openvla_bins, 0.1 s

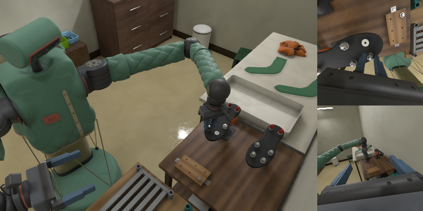R -196 168 574, 85 -31 43, 52 53 -67, 110. L 226 91 994, -1 72 70, -95 21 -23, 24. Camera 928, 1 -72 -70

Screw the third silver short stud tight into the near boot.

128 128 128 128 128 128 255 128 128 127 128 98 99 55
